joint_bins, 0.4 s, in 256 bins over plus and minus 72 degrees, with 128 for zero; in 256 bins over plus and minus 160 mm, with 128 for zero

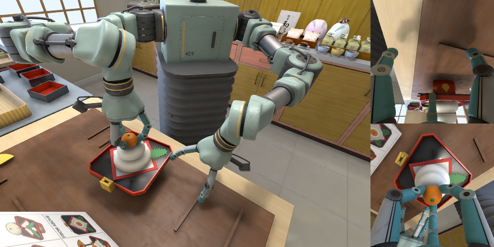R joints 92 56 -84 113 -127 119 45, 449 -288 163, 0 0 -100, -88 48 -1, 33, tips 0 -24 145, 22 11 146, -20 14 145. L joints 83 3 -93 68 -102 87 34, 507 -106 59, -19 -31 -93, 98 -6 -18, 142, tips 0 82 147, 71 -41 147, -70 -40 147. Torso joints 332. Base. Camera 825 -236 515, -75 20 -63, 22 97 5

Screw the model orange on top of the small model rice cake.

128 128 128 128 128 129 128 33 128 128 128 128 128 128 128 128 128 128 128 128 128 128 128 128 255 128 128 128 128 128 128 128 128 128 128 128 128 128
